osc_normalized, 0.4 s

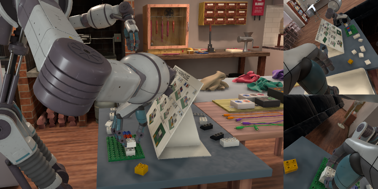R 295 -373 845, -1 -1 -100, -97 24 0, 25, tips 21 35 153, 33 81 155, 10 80 155. L 582 297 1108, 0 1 -100, -1 100 1, 46, tips 21 -25 153, 33 -91 155, 9 -91 154. Base. Camera -4 -1130 1224, 40 88 -26, 91 -42 -2

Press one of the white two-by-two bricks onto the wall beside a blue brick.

[0.001, 0.005, -0.014, -0.012, -0.001, 0.004, 0.82, 0.000, 0.000, 0.000, 0.000, 0.000, 0.000, 0.000, 0.000, 0.000, 0.000, 0.000, 0.000, 0.000, 0.000, 0.000, 0.23, 0.000, 0.000, 0.000, 0.000, 0.000, 0.000, 0.000, 0.000, 0.000, 0.000, 0.000, 0.000]
